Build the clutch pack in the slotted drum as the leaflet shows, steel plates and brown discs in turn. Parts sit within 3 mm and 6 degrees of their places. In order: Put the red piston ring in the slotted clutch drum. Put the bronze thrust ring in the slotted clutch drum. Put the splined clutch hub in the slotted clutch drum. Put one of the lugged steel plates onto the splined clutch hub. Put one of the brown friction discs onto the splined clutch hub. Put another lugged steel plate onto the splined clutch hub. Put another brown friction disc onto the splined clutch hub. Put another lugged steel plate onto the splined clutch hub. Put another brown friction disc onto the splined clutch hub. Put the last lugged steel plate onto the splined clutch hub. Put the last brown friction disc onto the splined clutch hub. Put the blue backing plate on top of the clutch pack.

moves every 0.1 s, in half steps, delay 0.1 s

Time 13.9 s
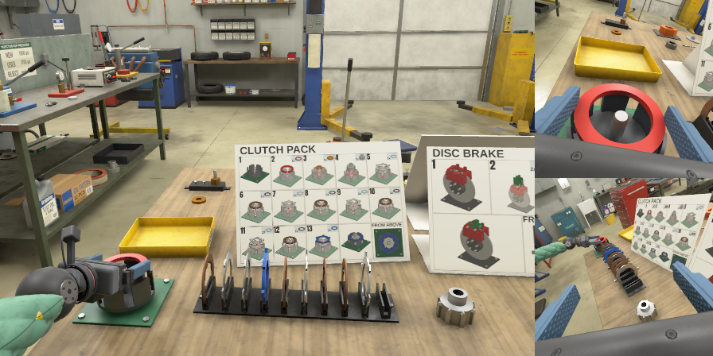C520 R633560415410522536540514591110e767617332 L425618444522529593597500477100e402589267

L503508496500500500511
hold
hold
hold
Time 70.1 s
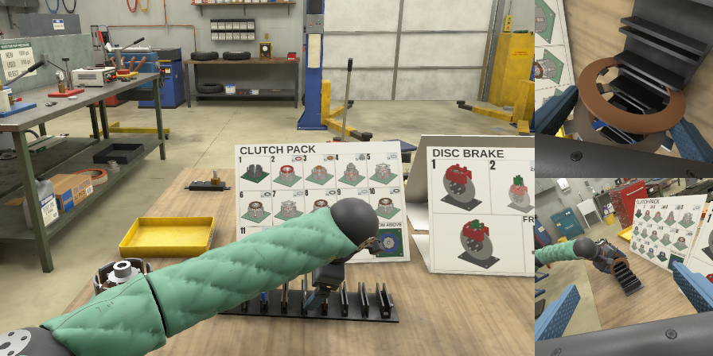C520 R635560416410522537540514591110e768616332 L521626438473584548492548412102e433592339

L500466487e502486504
L499438476501500497500e496476497
L499414467502498490500e490474489
L492400466504494480500e479476475
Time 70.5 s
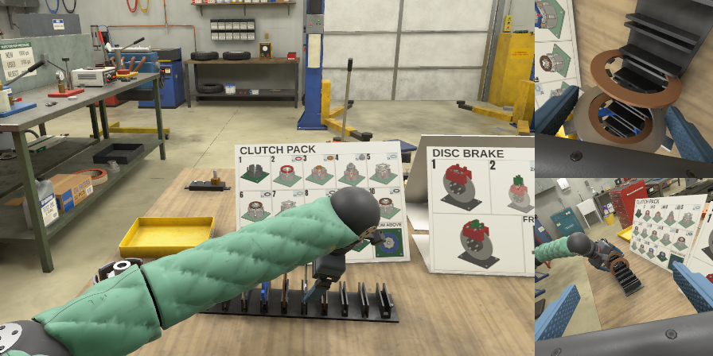C520 R635560416410522537540514591110e768616332 L521616434475584548494548413102e431587337

L482400469505492470500e470482463
L462414477507492465500e465490448
L442428487506490463500e455498433
L423448498505490462500
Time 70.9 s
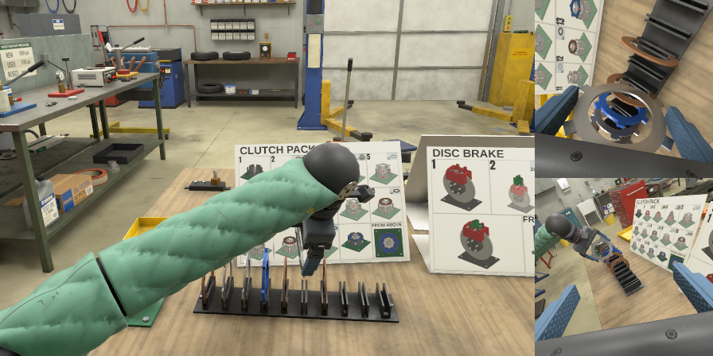C520 R635560416410522537540514591110e768616332 L514598430492586551511551415102e423584326

L408462508507490461500
L397474513508492462500
L393476513508490462500
L395480514508490462500
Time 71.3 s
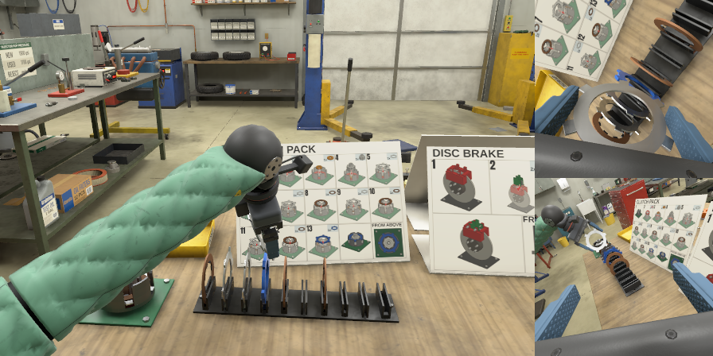C520 R635560416410522537540514591110e768616332 L494592432512583554530549418102e414586308

L397482513509490464500
L394484515508490462500e476502434
L397488513506492463500
L395488514506490463500
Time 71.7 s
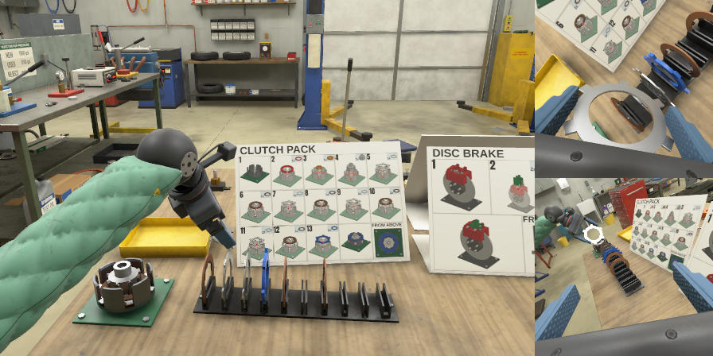C520 R634560416410522537540514591110e768617333 L472590436529575560548542423102e408587292

L395492514509490464500
L395496514509490464500
L395498514508490462500
L395502514506490463500
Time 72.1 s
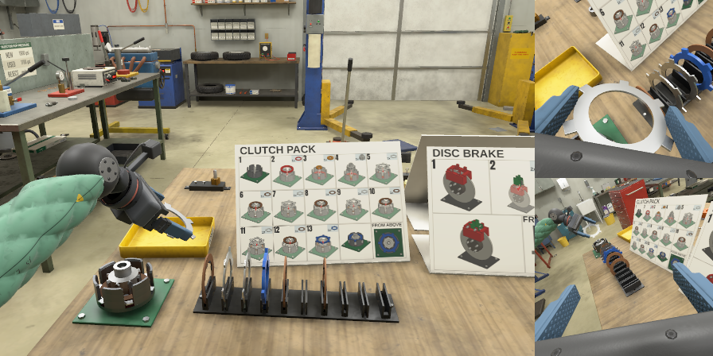C520 R634560416410522537540514591110e768617333 L450589439543562566563531429102e406588282

L400508514507490465500
L412528513508490462500
L431552510508490462500
L450574507507490465500
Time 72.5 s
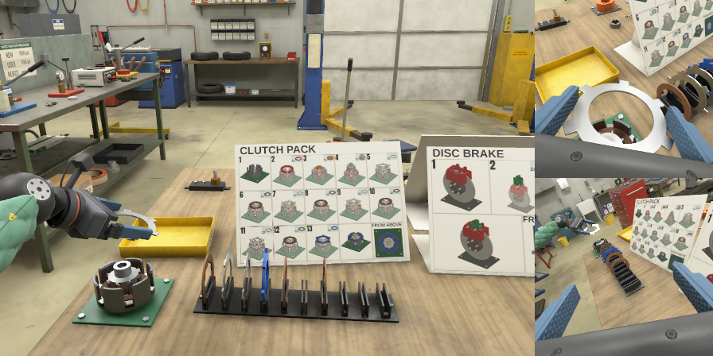C520 R634560416410522537540514591110e768617332 L431596442553546571574516435102e405590278

L466588504506492468500
L485586501505494475500e501516497
L494574501504494480500
L500550500503496487500
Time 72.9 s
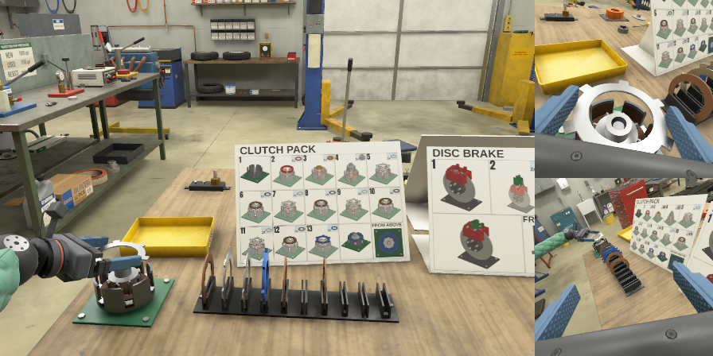C520 R634560416410522537540514591110e768616332 L426613443557532576580503439102e405593275

L502536499502498490500
L501514497
hold
hold
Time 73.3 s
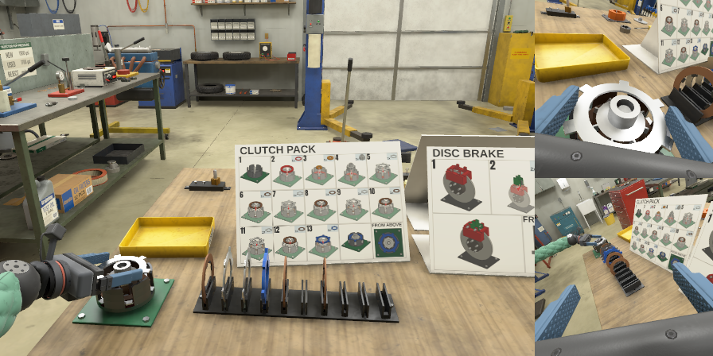C520 R634560416410522537540514591110e768616332 L426619443557529577580500440102e405594275

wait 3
L504494498
L506494499
hold
hold
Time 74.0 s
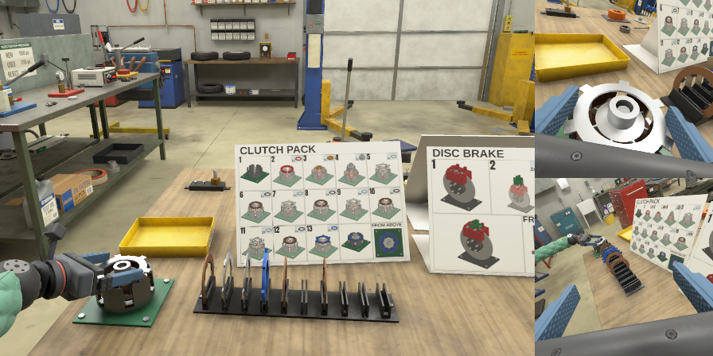C520 R634560416410522537540514591110e768616332 L426618443557529577580500440102e405594275

hold
L502498499502498499500
L502502499501498497510
L504502498
